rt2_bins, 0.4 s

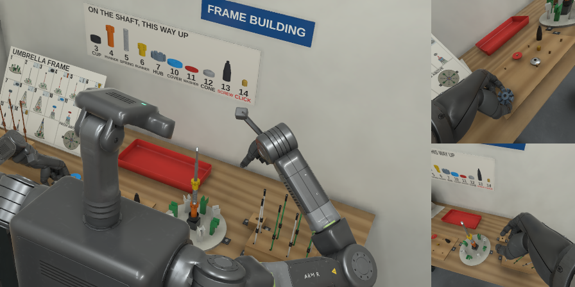R 489 -92 381, 5 49 -87, 100 -9 0, 11, tips 15 29 125, 16 66 126, 7 44 74, -10 40 66, -21 39 60. L 470 530 26, -10 -24 -97, -93 38 0, 22, tips 15 -21 124, 15 -72 125, 6 -44 67, -9 -40 59, -21 -40 53. Base. Camera -572 -457 1247, 74 32 -59, 44 -90 6

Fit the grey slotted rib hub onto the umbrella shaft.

0 128 128 128 128 128 128 225 128 128 128 128 128 128 128 128 128 128 128 128 128 128 128 128 125 149 128 128 128 237 128 128 128 128 128 128 127 128 127 127 127 127 128 128 127 128 128 128
